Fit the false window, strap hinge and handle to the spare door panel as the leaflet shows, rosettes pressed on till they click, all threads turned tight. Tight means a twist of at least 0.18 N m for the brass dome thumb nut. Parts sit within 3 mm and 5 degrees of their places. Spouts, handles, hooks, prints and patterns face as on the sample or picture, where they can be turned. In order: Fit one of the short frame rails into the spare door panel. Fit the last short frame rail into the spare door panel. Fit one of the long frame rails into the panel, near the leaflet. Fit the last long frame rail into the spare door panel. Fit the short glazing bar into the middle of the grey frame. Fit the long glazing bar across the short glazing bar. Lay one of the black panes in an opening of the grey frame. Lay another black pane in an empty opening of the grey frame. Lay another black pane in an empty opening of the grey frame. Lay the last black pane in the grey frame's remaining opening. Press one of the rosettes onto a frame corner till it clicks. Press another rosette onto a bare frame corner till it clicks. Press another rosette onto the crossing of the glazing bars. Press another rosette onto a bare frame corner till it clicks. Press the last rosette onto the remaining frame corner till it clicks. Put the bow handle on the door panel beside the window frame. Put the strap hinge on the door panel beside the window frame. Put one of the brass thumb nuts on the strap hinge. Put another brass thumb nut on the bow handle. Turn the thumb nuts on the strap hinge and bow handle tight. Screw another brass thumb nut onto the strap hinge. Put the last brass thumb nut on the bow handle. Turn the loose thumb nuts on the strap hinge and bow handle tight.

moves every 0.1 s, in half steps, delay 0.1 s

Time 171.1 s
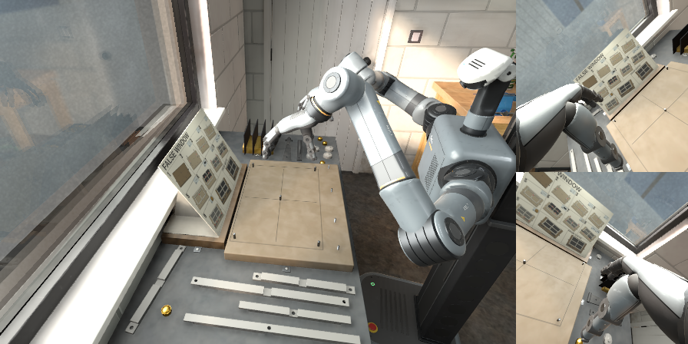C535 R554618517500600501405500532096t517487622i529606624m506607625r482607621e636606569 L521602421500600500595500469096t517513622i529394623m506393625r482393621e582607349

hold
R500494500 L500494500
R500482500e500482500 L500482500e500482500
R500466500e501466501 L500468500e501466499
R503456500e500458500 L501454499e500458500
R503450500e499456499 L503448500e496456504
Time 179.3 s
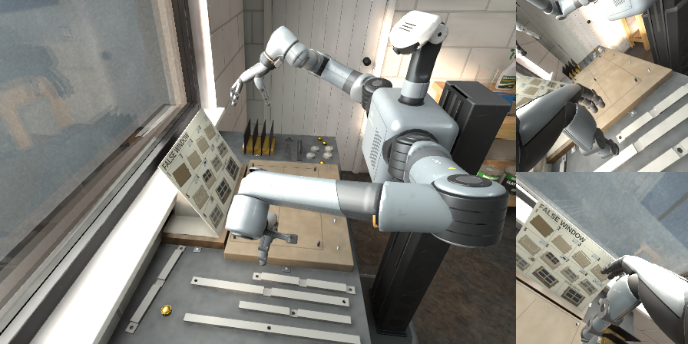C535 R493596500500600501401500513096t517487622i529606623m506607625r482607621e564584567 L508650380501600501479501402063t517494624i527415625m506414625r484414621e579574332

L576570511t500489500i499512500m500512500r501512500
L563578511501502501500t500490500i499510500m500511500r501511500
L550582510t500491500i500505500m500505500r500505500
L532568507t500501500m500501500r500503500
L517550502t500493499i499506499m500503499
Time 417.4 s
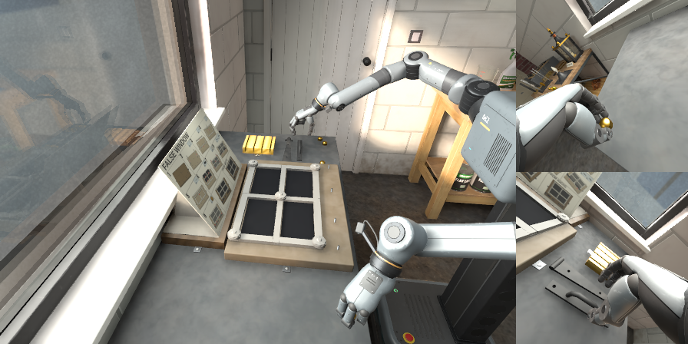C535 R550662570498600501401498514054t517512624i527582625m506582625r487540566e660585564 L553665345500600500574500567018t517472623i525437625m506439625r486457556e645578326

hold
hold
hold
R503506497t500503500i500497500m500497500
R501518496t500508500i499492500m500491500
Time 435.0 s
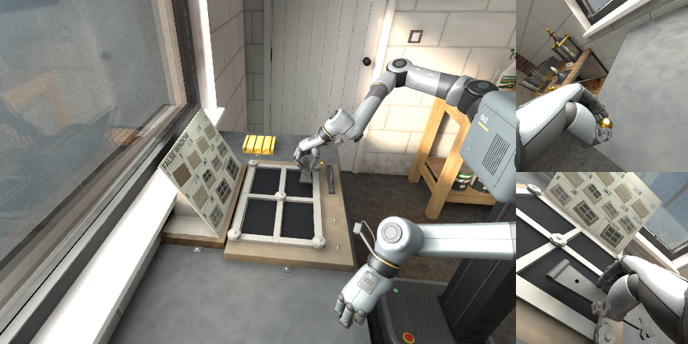C535 R547663496498600501401498514026t516524624i525567625m506566625r487542557e637589549 L552666345500600500574500567018t516472623i525437625m506438625r486457556e645578326

R520494397
R520496397
R520496397
R519494398e460502440
R519496398e461500436
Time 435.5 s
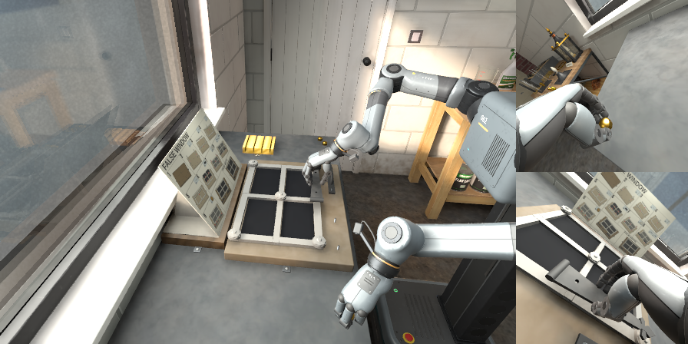C535 R552662467498600500401498514026t516524624i525567625m506566625r487542557e626591535 L552666345500600500574500567018t516472623i525437625m506438625r486457556e645578326

R519498398e465504434
R520498397 Lt503491498
R520500400501500501500
R520504400
R520510400e478512416
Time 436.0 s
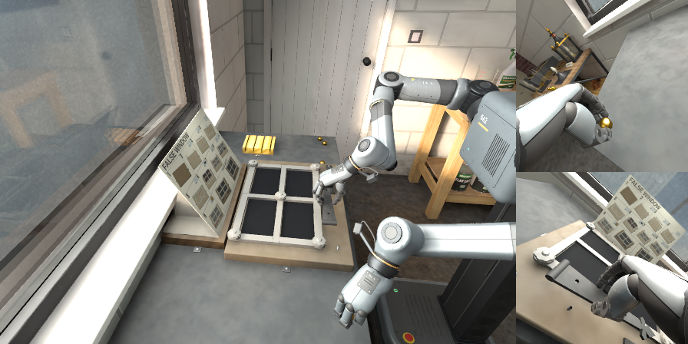C535 R557662438498600501401498514026t516524624i525567625m506566625r487542557e617594514 L552666345500600500574500567018t517472623i525437625m506438625r486457556e645578326

R518514406e484510416
R513522428
R509528460
R503518484
R501506499
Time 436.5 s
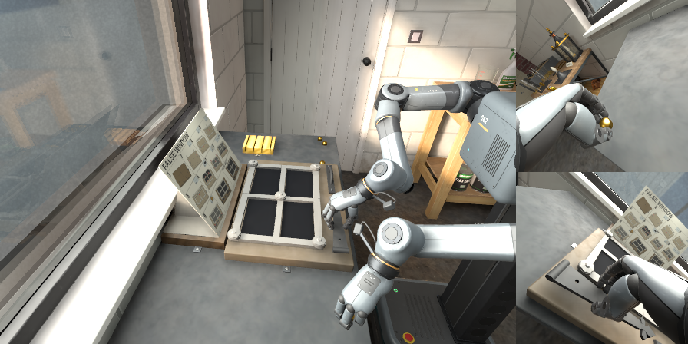C535 R561668419498600501401498514026t516524624i525567625m506566625r487542557e615598499 L552666345500600500574499567018t517472623i525437625m506438625r486457556e645578326

hold
hold
hold
hold
hold
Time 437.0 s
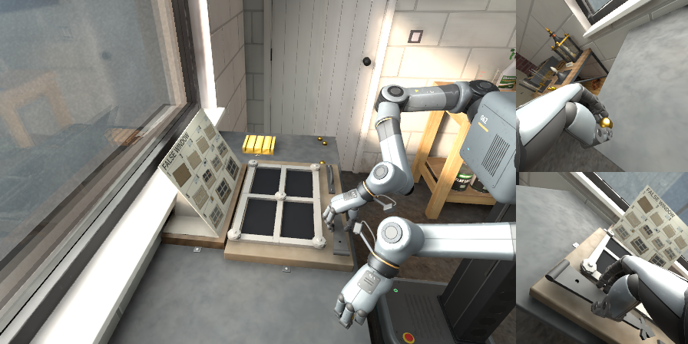C535 R561668419498600501401497514026t516524624i525567625m506566625r487542557e615598499 L552666345500600500574500567018t517472623i525437625m506438625r486457556e645578326

R499504499494498500500
R497510497490498502500
R497510500493498502500
R499510501
R501512501
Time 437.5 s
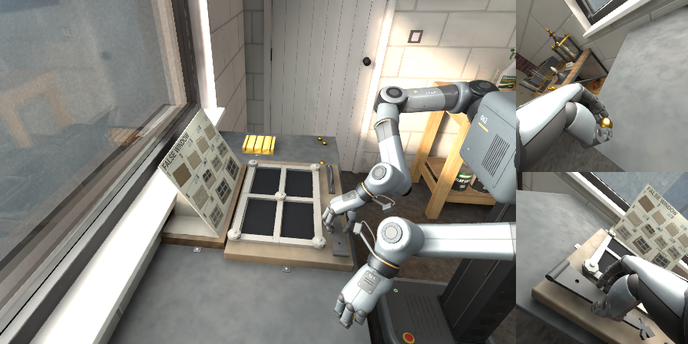C535 R560670419497600496401497512026t516524624i525567625m506566625r487542557e615600501 L552666346500600500574500567018t517472623i525437625m506438625r486457556e645578326

R503516500
R500518500
R500518500 Lt500490498
hold
hold
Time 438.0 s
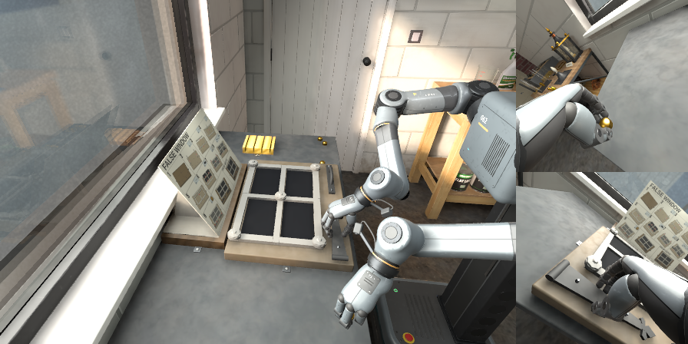C535 R560674419497600496401497512026t516524624i525567625m506566625r487542557e616602501 L552666345500600500574500567018t517472623i525437625m506438625r486457556e645578326

hold
hold
R501502501
R501502501500498500500
R501502501
R501502501499498499500
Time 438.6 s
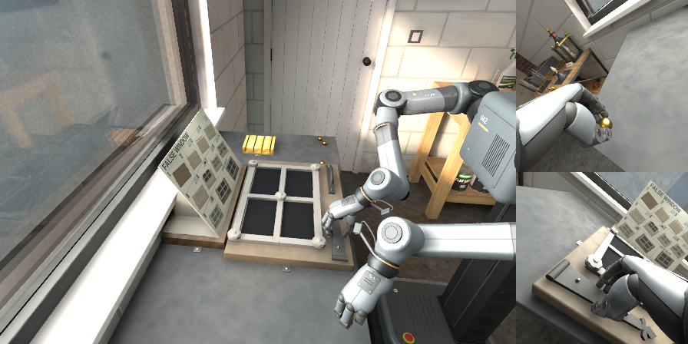C535 R560674419496600496401497511026t516524624i525568625m506566625r487542557e616602501 L552666345500600500574500567018t516472624i525437625m506438625r486457556e645578326

hold
Lt502490498
hold
hold
hold
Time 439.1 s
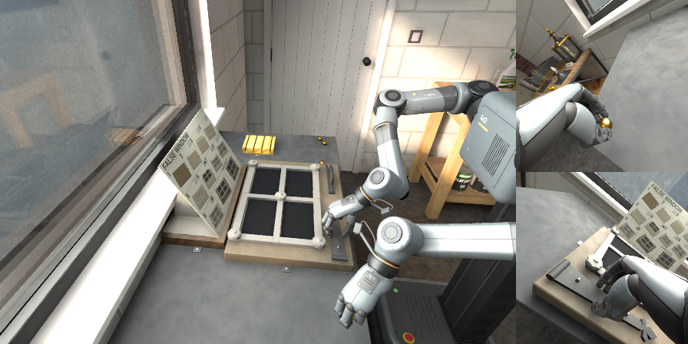C535 R560674419497600496401497511026t517525624i525568625m506566625r487542557e616602501 L552666345500600500574500567018t516472624i525437625m506438625r486457556e645578326

Rt500507499i500496499m500496499
R501500501t500501500i500499500m500499500
Rt500499500i500501500m500501500
Rt500498500i500502500m500502500
Rt500498500i500502500m500502500
Rt500497500i500503500m500503500
Rt500493499i501508499m500509499r500499504
Rt500495499i501507499m500508499r500499505
Rt500497500i500504500m500505500r500499505
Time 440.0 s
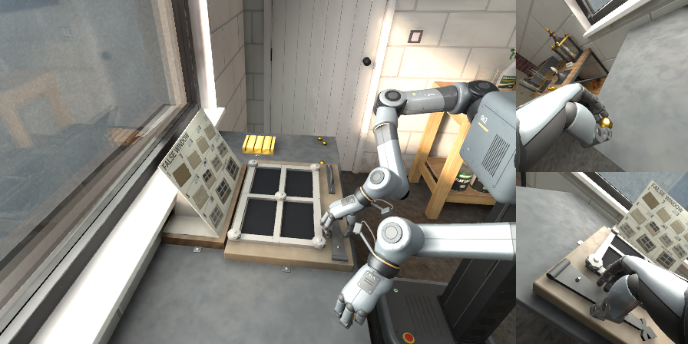C535 R560674419497600496401498511042t517517623i526576625m506575624r487541560e616602502 L552666345500600500574500567018t516472624i525437625m506438625r486457556e645578326

Rr500499506
Ri500499500r500499505
hold
R500484500 Lt503490498
R500458500r500500501e497474503
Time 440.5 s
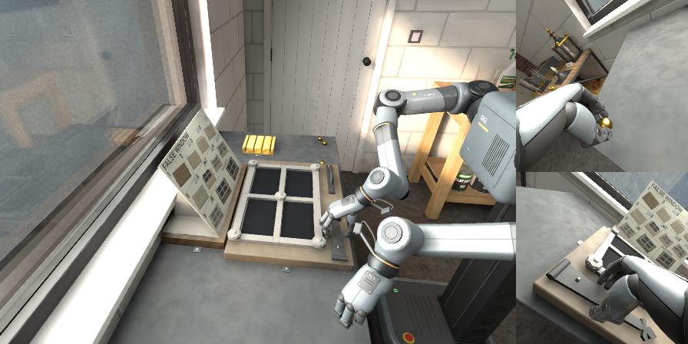C535 R560673419497600496401498511043t516517624i526576625m506577625r487540566e616602502 L552666345500600500574500567018t517472624i525437625m506438625r486457556e645578326

R502448518e498462520
R507458546501500501500
R508474575
R508484593501502499500
R508486602e525480589
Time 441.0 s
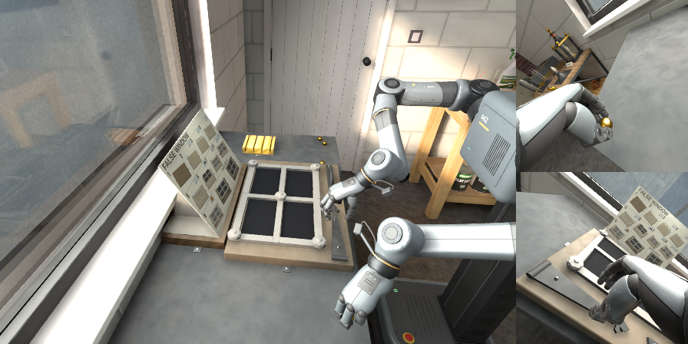C535 R562663434496600496401497512043t516517624i526576625m506577625r487540567e618594517 L552666345500600500574500567018t518472624i525437625m506438625r486457556e645578326

R511488604501500499500e533476592
R511490601e539482583
R511490601e545482581
R510490603503502500500e550480577
R510492603e553482569 Lt500490497
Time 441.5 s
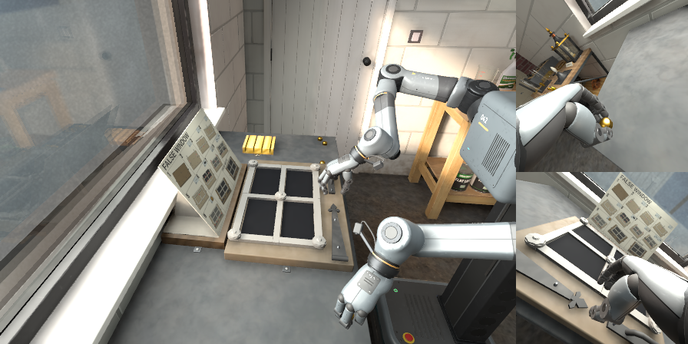C535 R565660463496600498401497512043t516517624i526576625m506577625r487540567e629589540 L552666345500600500574500567018t518472624i525437625m506438625r486457556e645578326

R510494603
R510494603501500499500
R510494603
R510498603e569482549
R510500603503502500500
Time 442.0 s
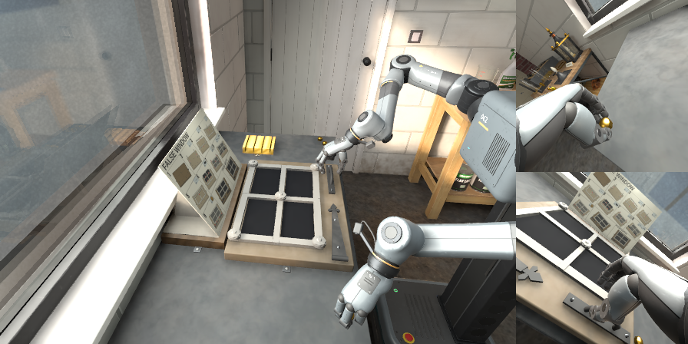C535 R568659491497600498401497512043t516517624i526576625m506577625r487540567e648585558 L552666345500600500574499567018t516472623i525437625m506438625r486457556e645578326

R511500601
R510504603
R510512603501500499500
R510520603
R508528599e545496513
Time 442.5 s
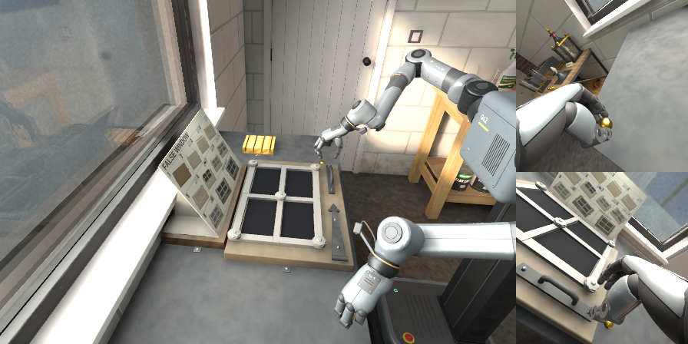C535 R571661520498600500401498513043t516517624i526576625m506577625r487540567e666583566 L552666346500600500574500567018t516472623i525437625m506438625r486457556e645578326

R509534594501502499500e537496509
R509540592e530502508
R507544573501502501500
R504544549
R503532524
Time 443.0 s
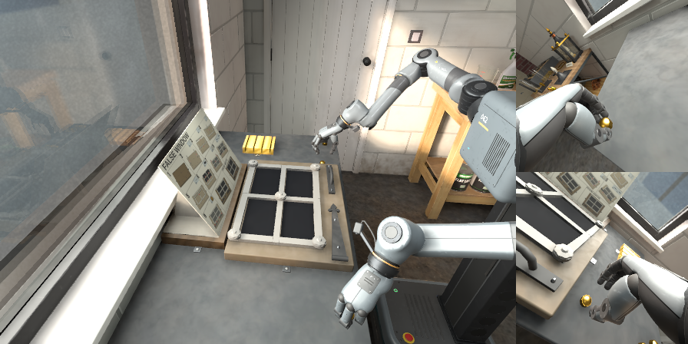C535 R573673542498600501401498514043t516517624i526576625m506577625r487540567e673584568 L552666346500600500574500567018t516472623i525437625m506438625r486457556e645578326

R502514507 Lt502491498
hold
hold
R500498500
Rt500505500i500495500m500495500
Rt501505499i500498500m500497499r500500499
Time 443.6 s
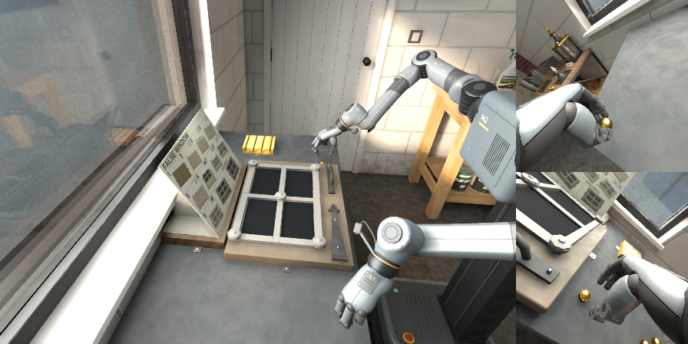C535 R573674543498600501401497514043t516517624i526576625m506576625r487540567e673585568 L552666345500600500574500567018t517472623i525437625m506438625r486457556e645578326

Rt500503500m500498500r500501500
Rt500502500i500499500m500499500r500501500
Rt500506499i500497499m500496499r500500499
Rt500501500i500499500m500499500r500499500
Rt500506499i500497500m500497499r500499499
